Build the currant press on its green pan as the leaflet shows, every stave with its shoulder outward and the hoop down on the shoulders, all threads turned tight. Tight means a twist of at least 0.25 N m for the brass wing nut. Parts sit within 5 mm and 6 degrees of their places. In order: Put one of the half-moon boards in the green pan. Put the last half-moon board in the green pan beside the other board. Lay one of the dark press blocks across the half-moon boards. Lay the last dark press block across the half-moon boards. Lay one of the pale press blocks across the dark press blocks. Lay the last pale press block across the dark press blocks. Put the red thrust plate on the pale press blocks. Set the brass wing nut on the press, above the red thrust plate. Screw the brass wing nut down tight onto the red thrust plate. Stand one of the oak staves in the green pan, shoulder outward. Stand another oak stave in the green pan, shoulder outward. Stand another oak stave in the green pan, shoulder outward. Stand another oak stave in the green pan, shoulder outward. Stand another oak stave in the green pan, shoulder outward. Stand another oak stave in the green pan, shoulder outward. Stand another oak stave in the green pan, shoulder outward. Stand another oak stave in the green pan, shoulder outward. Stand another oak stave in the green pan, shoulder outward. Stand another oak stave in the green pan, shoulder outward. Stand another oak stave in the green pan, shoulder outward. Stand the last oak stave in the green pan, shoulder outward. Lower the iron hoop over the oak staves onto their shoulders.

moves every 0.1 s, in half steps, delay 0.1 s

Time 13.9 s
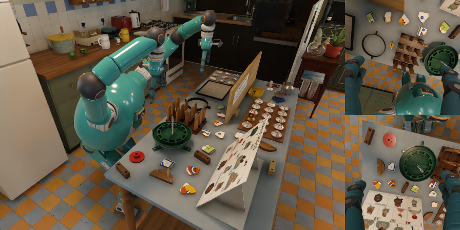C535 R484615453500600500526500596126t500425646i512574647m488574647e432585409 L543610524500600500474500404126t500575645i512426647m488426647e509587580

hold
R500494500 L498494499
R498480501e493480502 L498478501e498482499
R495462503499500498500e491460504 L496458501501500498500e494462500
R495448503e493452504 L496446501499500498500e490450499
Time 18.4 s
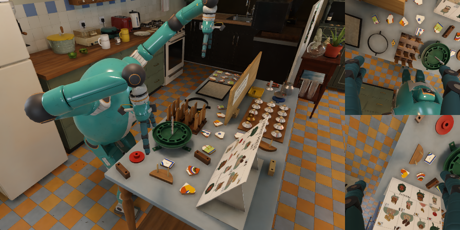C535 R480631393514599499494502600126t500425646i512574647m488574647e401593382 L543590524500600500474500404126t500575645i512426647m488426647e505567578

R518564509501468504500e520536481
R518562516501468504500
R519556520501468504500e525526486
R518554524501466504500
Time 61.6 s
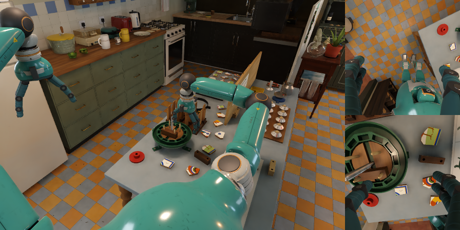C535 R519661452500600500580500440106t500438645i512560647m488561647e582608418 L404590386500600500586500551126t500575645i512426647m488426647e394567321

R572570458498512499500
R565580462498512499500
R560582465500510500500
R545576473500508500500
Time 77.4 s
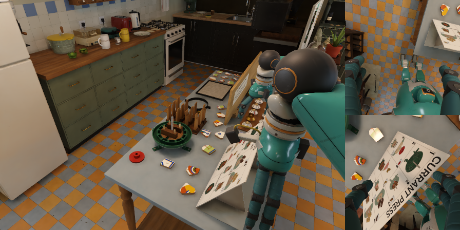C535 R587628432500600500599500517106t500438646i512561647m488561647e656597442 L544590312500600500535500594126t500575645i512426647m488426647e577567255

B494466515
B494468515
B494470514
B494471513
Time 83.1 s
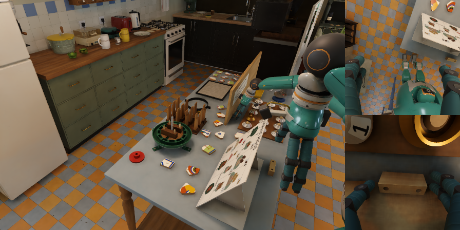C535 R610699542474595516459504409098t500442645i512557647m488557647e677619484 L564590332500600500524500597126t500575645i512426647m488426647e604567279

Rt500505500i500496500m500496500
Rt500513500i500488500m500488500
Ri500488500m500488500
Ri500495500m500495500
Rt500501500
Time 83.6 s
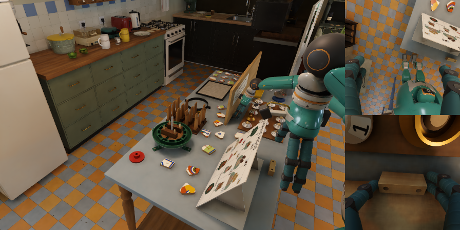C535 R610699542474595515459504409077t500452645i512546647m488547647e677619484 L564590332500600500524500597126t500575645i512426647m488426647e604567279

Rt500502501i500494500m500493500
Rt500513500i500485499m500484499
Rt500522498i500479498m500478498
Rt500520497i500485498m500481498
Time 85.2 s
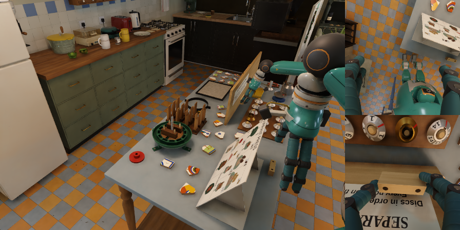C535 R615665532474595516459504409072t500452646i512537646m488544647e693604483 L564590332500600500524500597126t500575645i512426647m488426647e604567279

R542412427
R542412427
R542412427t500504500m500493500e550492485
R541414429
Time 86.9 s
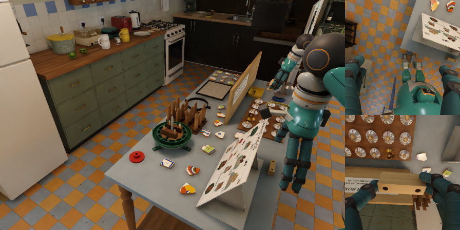C535 R634625499474595516458504409072t500452645i512537646m488544647e717597474 L563590331500600500524500597126t500575645i512426647m488426647e602567278

B502511493
B503514491
B503516490
B503518490
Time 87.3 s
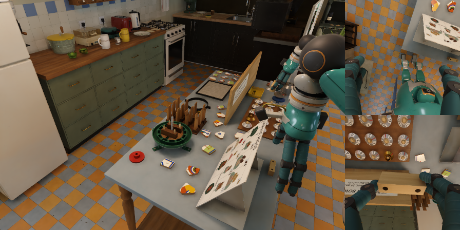C535 R635625496475595516456504410072t500452645i512537646m488544647e717597470 L561590330500600500526500596126t500575645i512426647m488426647e600567276

B504520488
B504522487
B504524486
B505525485
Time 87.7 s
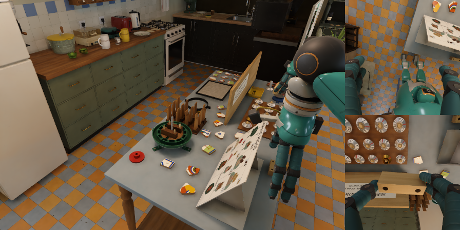C535 R637625489475595517453504412072t500452645i512537646m488544647e718597461 L556590326500600500530500595126t500575645i512426647m488426647e594567271

B506527483
B506529482
B506531482
B506532481
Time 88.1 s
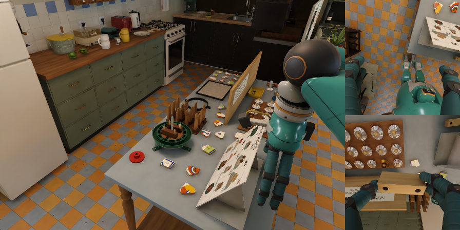C535 R639625481476595518449504414072t500452645i512537646m488544647e719597448 L550590322500600500535500594126t500575645i512426647m488426647e585567265

B506533480
B507534479
B507536478
B507537478
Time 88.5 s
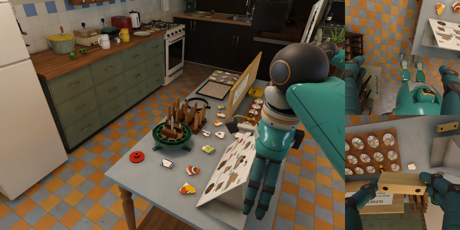C535 R642625470477595520443504418072t500452645i512537646m488544647e719597433 L543590317500600500541500591126t500575645i512426647m488426647e574567259

B507537478
B508538477
B508539476
B508539476
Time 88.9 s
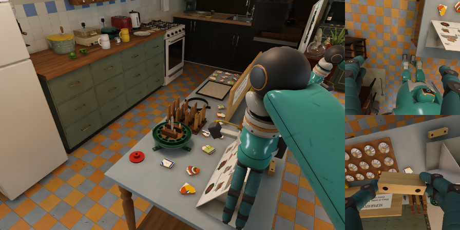C535 R644625456479595522437504422072t500452645i512537646m488544647e717597411 L533590312500600500548500588126t500575645i512426647m488426647e558567250

B508540476
R500500500 B508540476
B508540476
B508540476
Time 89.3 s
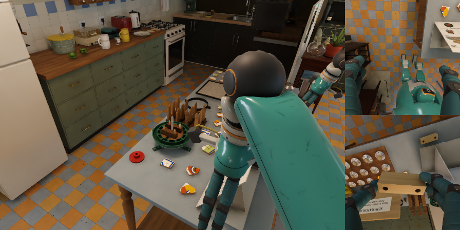C535 R644625445480595523432504427072t500452645i512537646m488544647e715597398 L524590308500600500553500585126t500575645i512426647m488426647e547567246

B508540476
B508539476
B508539476
B507539477
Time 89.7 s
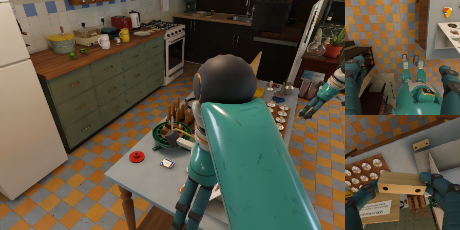C535 R644625432482595524427504432072t500452645i512537646m488544647e711597380 L514590304500600500559500580126t500575645i512426647m488426647e533567241

B507538477
B507537477
B507536478
B507535479
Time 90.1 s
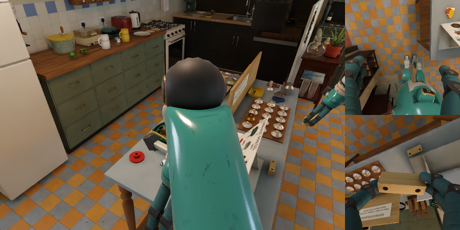C535 R643625419484595526422504438072t500452645i512537646m488544647e705597359 L504590301500600500565500576126t500575645i512426647m488426647e515567236

B507533480
B507532481
B506531481
B505530482
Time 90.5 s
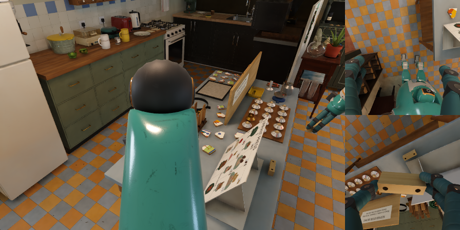C535 R641625409486595526418504443072t500452645i512537646m488544647e700597345 L495590299500600500570500572126t500575645i512426647m488426647e503567234

B505528483
B505526485
B505524486
B505522486
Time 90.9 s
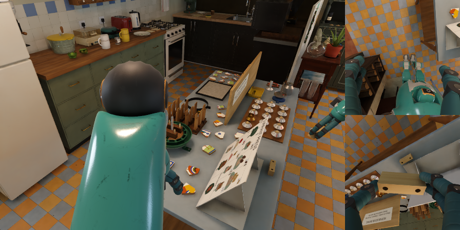C535 R639625400487595527416504446072t500452645i512537646m488544647e695597334 L488590298500600500573500568126t500575645i512426647m488426647e493567232

B504520487
B503518489
B503516491
B503514492
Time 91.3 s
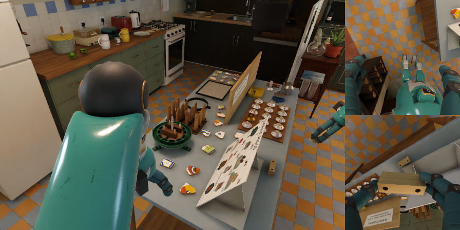C535 R638625395488595528414504449072t500452645i512537646m488544647e692597328 L484590298500600500575500566126t500575645i512426647m488426647e487567232

B502512493
B501510494
B501508495
B501505497
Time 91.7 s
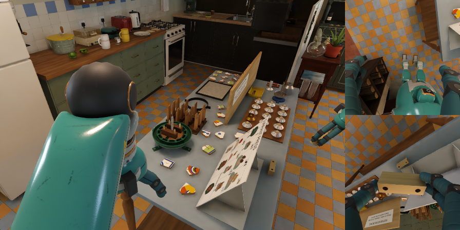C535 R637625391489595528413504451072t500452645i512537646m488544647e689597322 L481590297500600500577500564126t500575645i512426647m488426647e482567231

B501503498
B501501499
B505503496
B511506492
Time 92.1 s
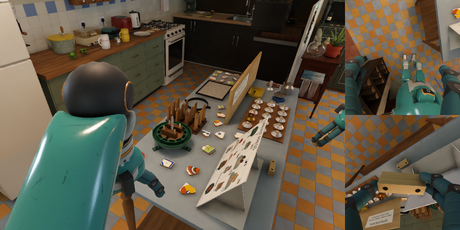C535 R637625391489595528413504452072t500452645i512537646m488544647e688597322 L480590298500600500577500564126t500575645i512426647m488426647e480567232

B518510488
B524513484
B529516480
B535519476
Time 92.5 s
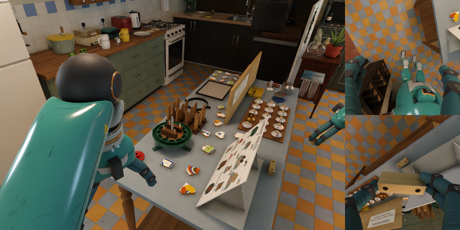C535 R634625393490595528410504456072t500452645i512537646m488544647e682597321 L473590308500600500580500560126t500575645i512426647m488426647e470567241

B540522473
B545524469
B549526466
B553528464
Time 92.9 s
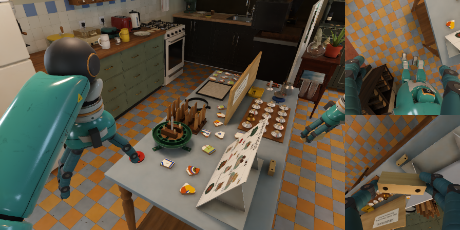C535 R629625396492595529407504463072t500452645i512537646m488544647e674597321 L462590323500600500585500553126t500575645i512426647m488426647e457567255

B556530462
B559531460
B561532458
B562533457
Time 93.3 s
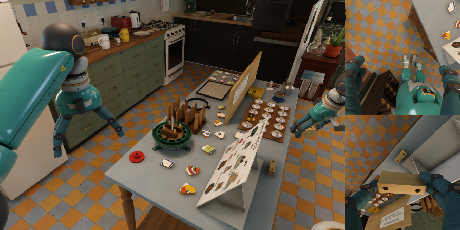C535 R623625401496595530403504474072t500452645i512537646m488544647e658597322 L448590349500600500590500543126t500575645i512426647m488426647e435567281

B563534456
B564534456
B564533457
B563532458
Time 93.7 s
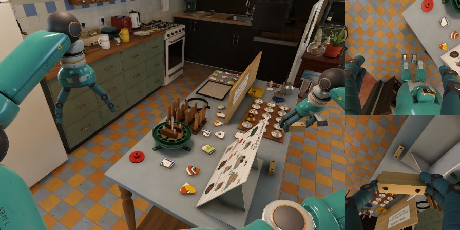C535 R616625408500595530401504487072t500452645i512537646m488544647e641597324 L436590380500600500595500531126t500575645i512426647m488426647e415567314

B561532459
B558531460
B556529461
B553528464
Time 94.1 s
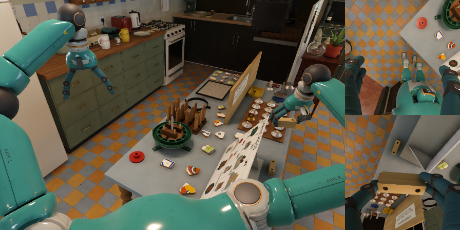C535 R611625416504595530400504500072t500452645i512537646m488544647e625597330 L429590410500600500598500518126t500575645i512426647m488426647e399567348

B548526467
B544524470
B539521473
B534518476
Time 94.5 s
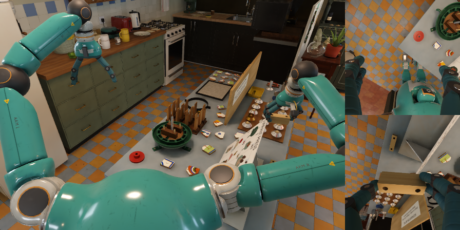C535 R608625422507595529401504510072t500452645i512537646m488544647e613597335 L426590435500600500600500509126t500575645i512426647m488426647e390567377

B528515480
B522513484
B516510489
B511506493
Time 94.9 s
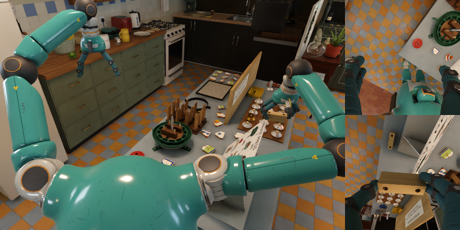C535 R607625426508595529401504515072t500452645i512537646m488544647e606597339 L426590449500600500600500503126t500575645i512426647m488426647e386567394

hold
hold
hold
hold
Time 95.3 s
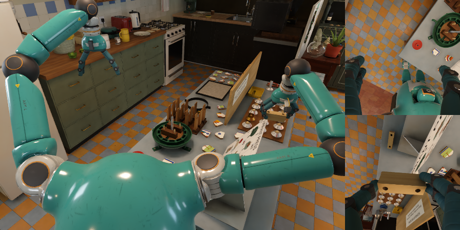C535 R607625426508595529401504516072t500452645i512537646m488544647e604597340 L426590450500600500600500502126t500575645i512426647m488426647e385567398

hold
hold
hold
hold
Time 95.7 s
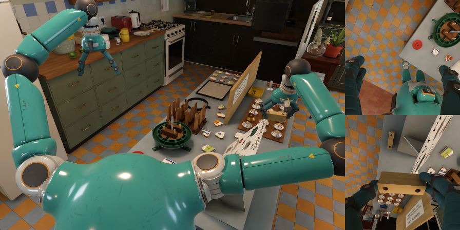C535 R606625426508595529401504516072t500452645i512537646m488544647e604597340 L426590451500600500600500502126t500575645i512426647m488426647e385567398

hold
hold
R498492501
R491488504500496500500
R472496511498488499500
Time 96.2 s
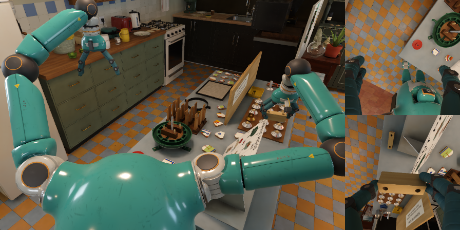C535 R606624426508595529401504516072t500452645i512537646m488544647e604597340 L426590451500600500600500502126t500575645i512426647m488426647e385567398

R450508521496480499500
R424516532494470498500
R405520540494462500500
R396522543494458500500
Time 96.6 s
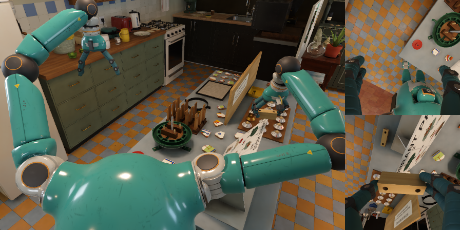C535 R593626432504596527400505498072t500452645i512537646m488544647e605597350 L426590450500600500600500502126t500575645i512426647m488426647e385567398

R394524543496458501500
R394530543498456501500
R394536543498458501500
R396540543498458501500
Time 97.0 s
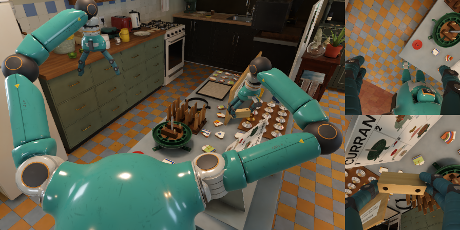C535 R570632441495597524406504466072t500452645i512537646m488544647e603599366 L426590450500600500600500502126t500575645i512426647m488426647e385567398

R398544544499458502500e481512576
R399546542501458502500e478512571
R399548540501460502500e473516573
R401552540501460502500e468522576
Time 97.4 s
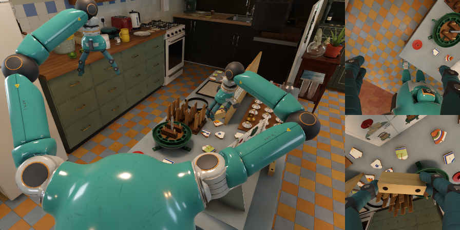C535 R547642450487597520422502438072t500452645i512537646m488544647e598602383 L426590451500600500600500502126t500575645i512426647m488426647e385567398

R402552543503460503500e462524574
R403554541503462503500
R408554538505464504500
R418550533505466505500
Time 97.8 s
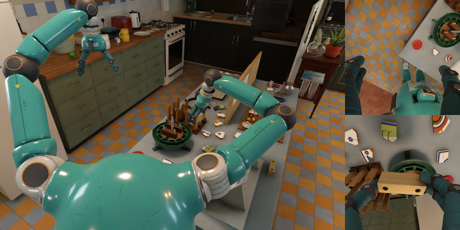C535 R528652458481597517440502420072t500452645i512537646m488544647e591607395 L426590451500600500600500502126t500575645i512426647m488426647e385567398

R432542528505472504500
R450530521503480503500
R470518512501488502500
R488506505
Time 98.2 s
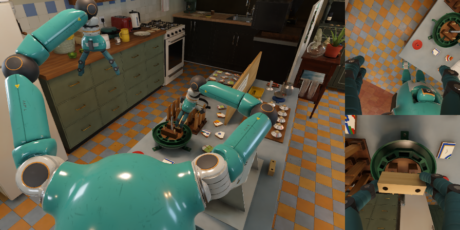C535 R512662464475596515459503409072t500452645i512537646m488544647e583613406 L426590451500600500600500502126t500575645i512426647m488426647e385567398

R498502501
R500500500
hold
hold
R493506504500498500500
